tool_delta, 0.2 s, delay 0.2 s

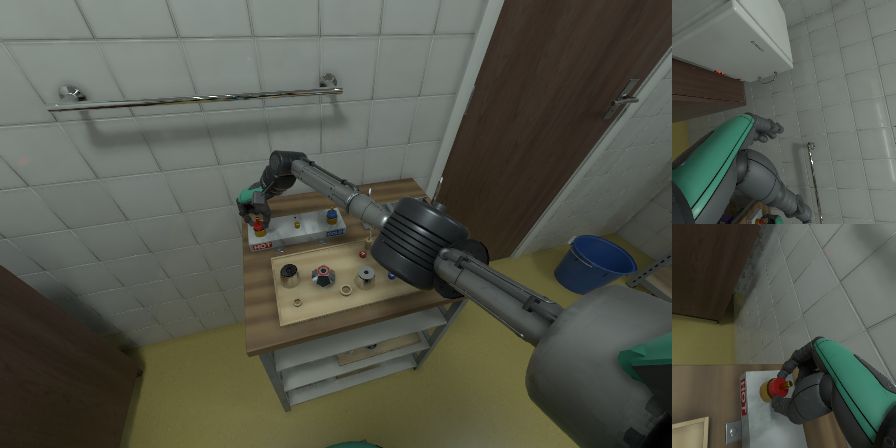R -194 480 503, 0 100 1, -95 0 32, 11, tips 12 28 125, 18 64 125, 6 45 70, -9 41 62, -21 40 56. L -508 109 -19, 25 -17 95, 86 -41 -30, 96, tips 15 12 123, 21 -106 124, 4 -106 125, -13 -107 122, -28 -104 102. Base. Head -16 38. Camera 549, 2 69 72, 100 -3 0

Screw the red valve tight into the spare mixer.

R500500500500500500505t505495499i497505500m500500499r500500499l501500499 L500500500 B500500500 E500500
